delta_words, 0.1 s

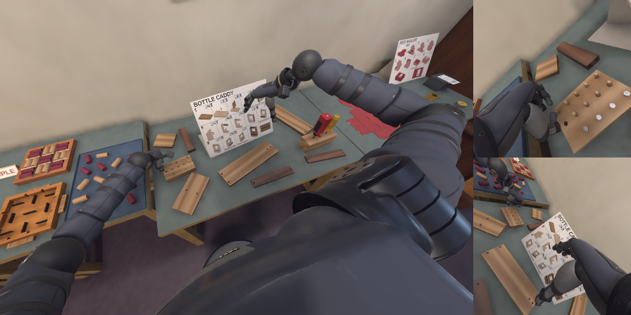R 88 405 476, 0 100 0, -87 0 50, 96, tips 15 -12 123, 21 106 124, 4 106 125, -13 107 122, -28 104 102. L -367 669 409, 0 100 0, 32 0 -95, 7, tips 17 -31 107, 18 -63 108, 6 -44 74, -10 -40 66, -21 -39 60. Base. Head -31 56. Camera 721, 0 83 56, 100 0 0

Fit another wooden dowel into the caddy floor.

R right 0t500500500 L down 9 close 1t500500500i500500500m500500500r500500500l500500499
